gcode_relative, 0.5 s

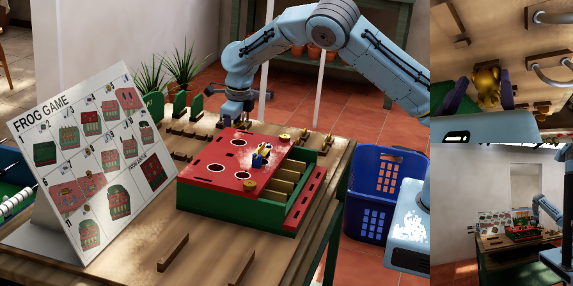R 636 -77 45, 0 0 -100, -1 -100 0, 61. Camera 147 1438 730, 31 -85 -42, -93 -36 5

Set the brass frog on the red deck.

G91 G1 X-0.2 Y1.0 Z0.0 A-0.1 B0.0 C0.3 S20.7
